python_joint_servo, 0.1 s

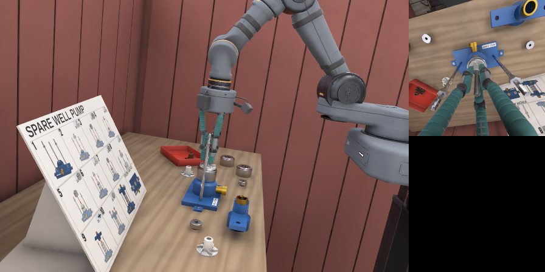R joints 1 -11 30 115 -10 41 -31, 550 54 124, 0 0 -100, -50 87 0, 17. Torso joints 802. Base. Camera 461 1018 410, 11 -97 -23, -98 -14 13
arm.servo_j([0.022, -0.192, 0.526, 1.999, -0.181, 0.714, -0.541])
arm.gripper.move(0.017)
torso.move(0.802)
base.move(0.000, 0.000, 0.000)

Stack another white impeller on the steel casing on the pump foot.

arm.servo_j([0.022, -0.193, 0.528, 2.001, -0.180, 0.709, -0.539])
arm.gripper.move(0.033)
